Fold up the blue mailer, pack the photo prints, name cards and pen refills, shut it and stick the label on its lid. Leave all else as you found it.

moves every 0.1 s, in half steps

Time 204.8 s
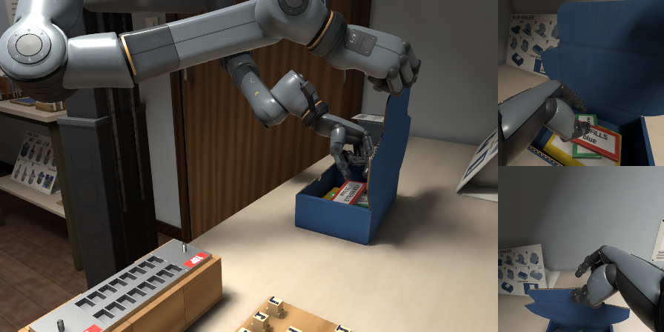C520 R557527410551564557574500433014t517525624i525567625m506544575r487540566e426517391 L552575434508580440401500487009t517471623i525436625m506456575r487460566e489527543

hold
L502502499
R503504498501500502500 L503502498
L502502499
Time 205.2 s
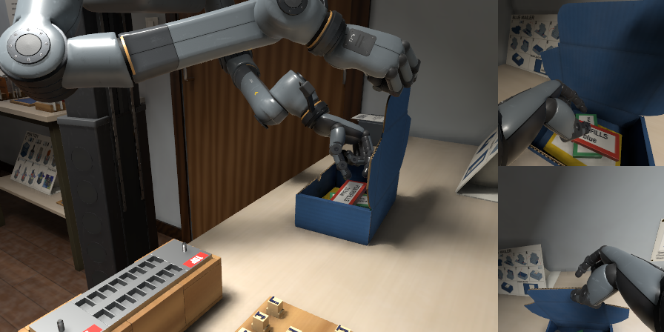C520 R557527410551564557574500433014t517525624i525567625m506544575r487540566e426517391 L552575434508580440401500487009t517471623i525436625m506456575r487460566e489527543

R499500498
hold
R500500500
hold
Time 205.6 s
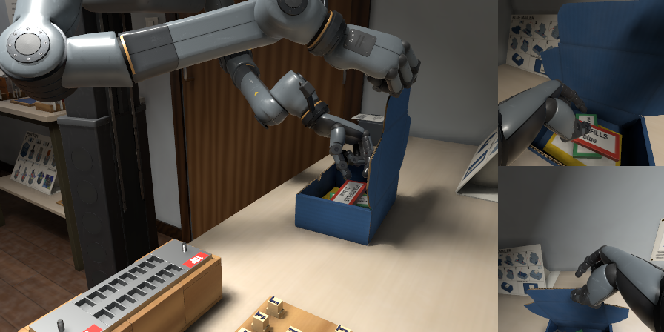C520 R557527409551564557574501433014t517525624i525567625m506544575r487540566e426517391 L552575434508580440401500487009t517471623i525436625m506456575r487460566e489527543

R498510504t500507500i500494500 L500508500
R492524507499500498500 L496520500502498499500
R491530505t500507500i500494500 L496526500
R495528503t500506500i500494500 L497526499
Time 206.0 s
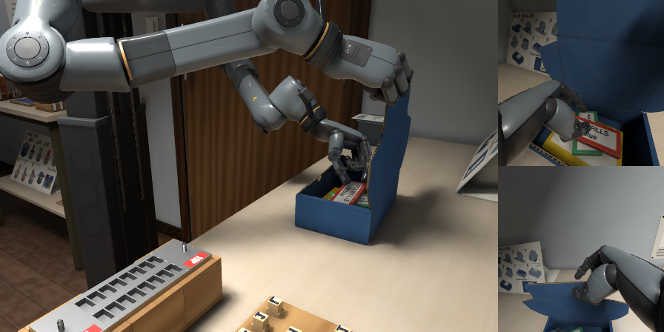C520 R557530410551564557574500433006t517531624i525562625m506544575r487540566e424518393 L552578434509580441401500486009t517471623i525436625m506456575r487460566e488527541

R498520501t500506500i500494500 L500522500
Rt499506500i499493500 L500516500
R500504500t500506499i500498499 L501508502
Rt500504498i499494498
